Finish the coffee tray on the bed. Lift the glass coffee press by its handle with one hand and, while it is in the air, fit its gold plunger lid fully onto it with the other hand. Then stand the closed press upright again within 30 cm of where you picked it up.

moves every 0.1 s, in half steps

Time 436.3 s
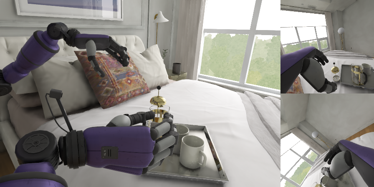C519 R515567386555506583584500445030t527554718i537610719m507610719r478611713l452615691e460602230 L470548490550581470416537460112t526487718i537349720m507349719r478348713l452344691e303574500

R460546556499516502500e450572617 L592518494523502511500
R459550562499516502500e446564619 L599520493525500512500
R458554564500518504500e444556620 L603524491525500512500
R457550565501518503500 L606522490526502511500
R455550564498516503500 L605522492526502511500
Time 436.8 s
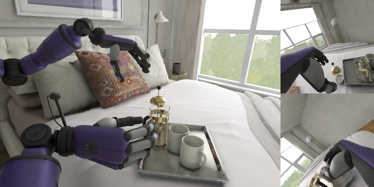C519 R506579400569507572573500431030t527554718i537610719m507610719r478611713l452615691e443619263 L494555489536592484409531471112t526487718i537349720m507349719r478348713l452344691e330558497

R458552564498516503500e446526612 L606522490527500509500
R460550560498516503500e450516605 L601522490525500508500
R465544556498514503500e456510595 L588520492525500505500
R472532544498510503500e464504577 L570514495520498502500
R480524530497506505500e475500550 L548510493514498499500
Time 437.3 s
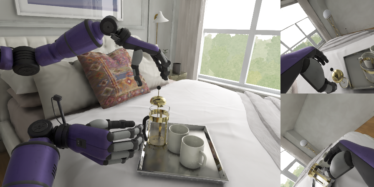C519 R496592415581509558559499419030t527554718i537610719m507610719r478611713l452615691e429624289 L520562489521598501404521480112t526487718i537349720m507349719r478348713l452344691e355540485

R488514516500502504500e488498528 L528506496512498495500
L511500497
hold
hold
hold
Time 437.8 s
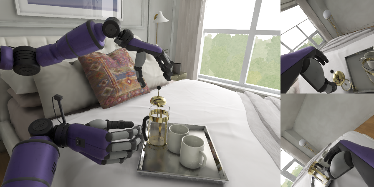C519 R495593417581510558558500419030t527554718i537610719m507610719r478611713l452615691e427624292 L522563489523597505405524480112t526487718i537349720m507349719r478348713l452344691e358539483

hold
hold
L497494498
hold
hold
hold
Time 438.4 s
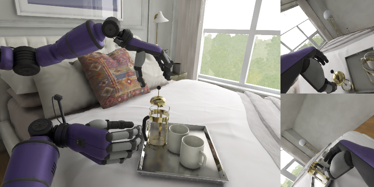C519 R495593417581510558559500419030t527554718i537610719m507610719r478611713l452615691e427624292 L522562489524597505405524480112t526487718i537349720m507349719r478348713l452344691e357540484

R507496504 L504506498499500506500
R517496510 L510516499498500511500
R528498516 L520530498496500519500
R530500520 L523542497496500523500e567424444
R530500520 L523546497497500521500e564414442
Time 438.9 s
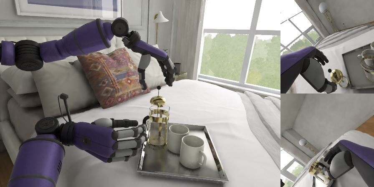C519 R499593420581510558559500419030t527554718i537610719m507610719r478611713l452615691e429623295 L525568489512599502403512480112t526487718i537349720m507349719r478348713l452344691e367529476

R528498519499500502500 L516542500500498516500e558424437
R524500519 L506542501500496507500e544458449
R522500518 L502544501502496501500e519488467
R517502515 L497550501e509510484
R513498510 L496548500e506514490
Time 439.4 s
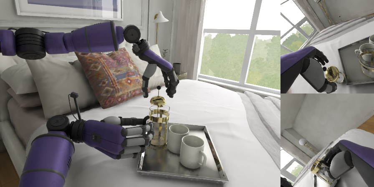C519 R507594425581510558558500419030t527554718i537610719m507610719r478611713l452615691e431621299 L528583489498600499402498480112t526487718i537349720m507349719r478348713l452344691e374518468

R507498504 L495538497e509510484
L495522497e513504478
L494508499e518500473
hold
hold
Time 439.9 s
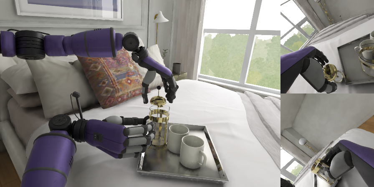C519 R509594426581511558559500419030t527554718i537610719m507610719r478611713l452615691e432621300 L528590489499600500402500479112t526487718i537349720m507349719r478348713l452344691e372519471

L496496495
R498498499
hold
hold
hold
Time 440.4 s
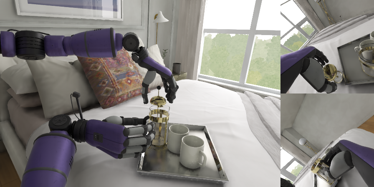C519 R509594426581511558559500419030t527554718i537610719m507610719r478611713l452615691e432621300 L528590489500600500402500479112t526487718i537349720m507349719r478348713l452344691e373519471

R497498501 L495496497
hold
hold
hold
Rt500505500i500496500m500495500r500495500l500495500 Lt500495500i500505500m500505500r500505500l500507500
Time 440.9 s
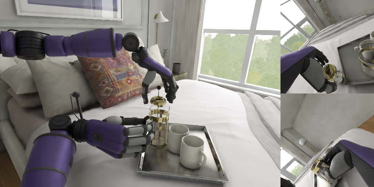C519 R508594426581511558558500419030t527554718i537610719m507610719r478611713l452615691e432621300 L528590489500600500402500479112t526487718i537349720m507349719r478348713l452344691e373519471

Lt500488500i500511500m500512500r500512500l500514500
Rt500505500i500495500m500495500r500495500l500494500 Li500512500m500512500r500512500l500513500
Rt500505500i500495500m500495500r500495500l500494500 Lt500489500i500512500m500512500r500512500l500512500
Ri500495500m500495500r500495500l500494500 Lt500491500i500510500m500505500r500510500l500506500
Rt499505500i500495500m500495500r500495500l500494500 Lt500492500i500505500m500505500r500505500l500504500
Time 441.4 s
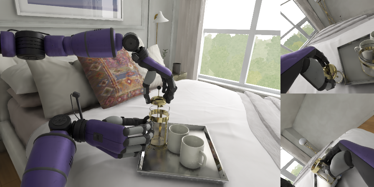C519 R508594426581511558559500419014t527562718i537602719m507601719r478603713l452605691e432621300 L528590489500600500402500479082t526474718i537365720m507365719r478366713l452364691e373519471

Rt499505500i500495500m500495500r500495500l500494500 Lt500501500i500501500m499500500r500505500l500503500
Rt500505500i500495500m500495500r500494500l500494500 Lt501489498i500508499m500503499r500503500
Rt500505500i500495500m500495500r500494500l500494500 Lt502475496i500514498m500506498
Rt500500499i500495500m500495500r500500499 Lt502467494i499518497m500508498
Rt500503499i500499500m499500500r500498499l500497500 Lt502469495i499519497
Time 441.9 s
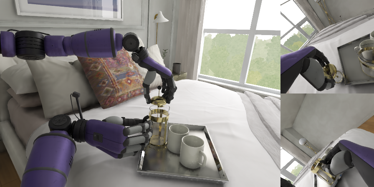C519 R508594426581511558559500419002t526566718i537594720m507593719r478598714l451596691e432621300 L528590489500600500402500479078t526470717i537364720m507367719r478370713l452367691e373519471

Rt502515495i500495497m500498498r500496498 Lt503467494i499523496m500512498r500503500l500503500
Rt503527491i499489495m500496497
Rt504532487i499486494m501493496r501494498 Lm501511498
Rt503527489 Lr500501500
Rr501494498
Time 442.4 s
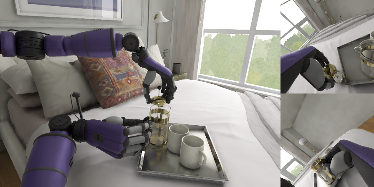C519 R508594426581511558558500419000t527574715i537593718m508590717r478597713l451594691e432621300 L528590489500600500402500479078t526471717i537365720m507368719r478373713l452370691e373519471

Lt503469495i499521497
Rm500497499
Rr501494498
Lt502470495i499520497m500509498
Lt502471495
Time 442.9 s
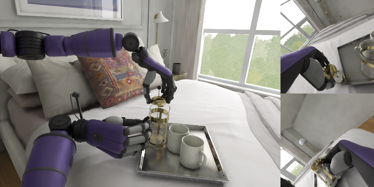C519 R508594426581511558558500419000t527574715i537593718m507589717r478596713l451594691e432621300 L528590489500600500402500479078t527471718i537365720m507368719r478373713l452370691e373519471

Lt502472495i500519497
L495494497
hold
Lt502473496
hold
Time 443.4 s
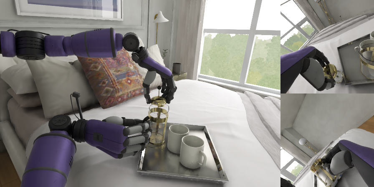C519 R508594426581511558559500419000t527574715i537593718m507589717r478595713l451594691e432621300 L528590489500600500402500479078t527471718i537365720m507368719r478373713l452370691e373519471

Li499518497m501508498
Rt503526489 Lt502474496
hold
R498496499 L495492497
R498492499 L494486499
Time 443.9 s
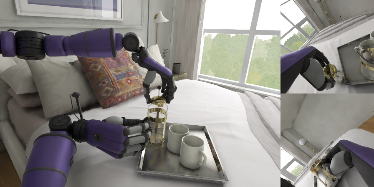C519 R508594426581510558558500419000t526575715i537593718m507589717r478596713l451594691e432621300 L528590489500600500402500479078t527471718i537365720m507368719r478373713l452370691e373519471

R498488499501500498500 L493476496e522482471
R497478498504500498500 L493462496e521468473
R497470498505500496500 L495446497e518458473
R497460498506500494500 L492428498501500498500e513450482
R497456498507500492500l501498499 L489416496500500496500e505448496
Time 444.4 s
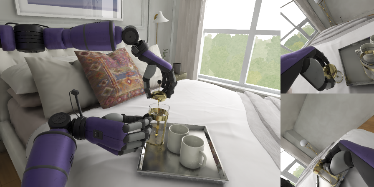C519 R508589426581507558558500419000t526575715i537593718m507589717r479593712l451594691e433620301 L528580489500600500402500479078t527471718i537365720m507368719r478373713l452370691e371510474

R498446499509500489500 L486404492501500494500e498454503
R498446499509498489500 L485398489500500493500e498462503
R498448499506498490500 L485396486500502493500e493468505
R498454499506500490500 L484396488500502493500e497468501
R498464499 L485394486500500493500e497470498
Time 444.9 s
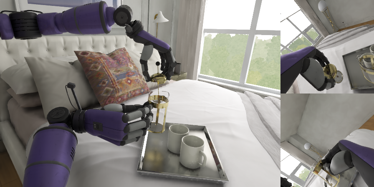C519 R508575426581497559559500419000t526576715i537593718m507589717r479591711l452593691e436619302 L525555486509600502403509479078t527471718i537365720m507368719r478373713l452370691e363497484

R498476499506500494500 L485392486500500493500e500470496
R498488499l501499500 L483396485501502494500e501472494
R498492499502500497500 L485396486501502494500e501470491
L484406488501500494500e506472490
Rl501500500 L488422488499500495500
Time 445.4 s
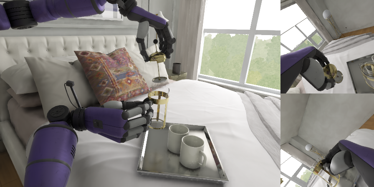C519 R508572426581494558559500419000t526576715i537593718m507589717r479591711l452593691e437618303 L522528484517598505404518479078t527471718i537365720m507368719r478373713l452370691e356485489

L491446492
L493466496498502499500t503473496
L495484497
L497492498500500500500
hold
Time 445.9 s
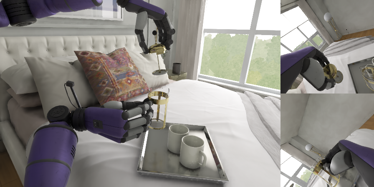C519 R508573426581494558559500419000t526576715i537593718m507589717r479591711l452593691e437618302 L521520483519598504404519480078t527471718i537365720m507368719r478373713l452370691e355482489

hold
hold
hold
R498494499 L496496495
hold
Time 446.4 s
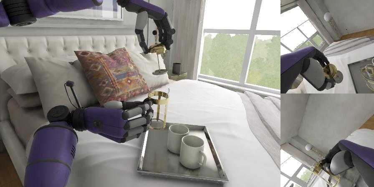C519 R508573426581494558559500419000t526576715i537593718m507589717r479591711l452593691e437618303 L521520483519598504404519480078t527471718i537365720m507368719r478373713l452370691e356482489

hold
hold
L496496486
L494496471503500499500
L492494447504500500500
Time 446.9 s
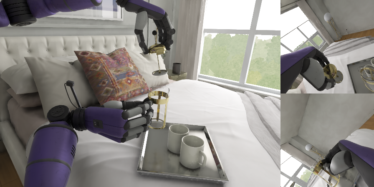C519 R508572426581494558559500419000t526576715i537593718m507589717r479591711l452593691e437618303 L520520479519598505404520480078t527471718i537365720m507368719r478373713l452370691e355482489

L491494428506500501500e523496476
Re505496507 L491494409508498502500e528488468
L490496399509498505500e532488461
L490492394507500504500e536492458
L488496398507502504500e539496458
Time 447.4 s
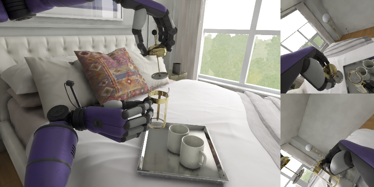C519 R508572426581494558558500419000t526576715i537593718m507589717r479591711l452593691e438618303 L518519455519598512404521479078t527471718i537365720m507368719r478373713l452370691e358476484

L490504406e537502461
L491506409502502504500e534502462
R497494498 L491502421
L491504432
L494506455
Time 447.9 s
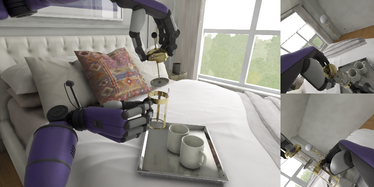C519 R508572426581494558559500419000t526576715i537593718m507589717r479591711l452593691e437618303 L517521434517597514404520480078t527471718i537365720m507368719r478373713l452370691e364473477

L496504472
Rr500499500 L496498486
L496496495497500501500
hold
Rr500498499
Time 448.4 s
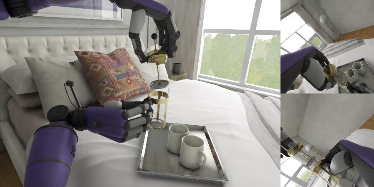C519 R508572426581494558559500419000t526576715i537593718m507589717r479591711l452593691e438618303 L516522432517598513404519480078t527471718i537365720m507368719r478373713l452370691e365474476

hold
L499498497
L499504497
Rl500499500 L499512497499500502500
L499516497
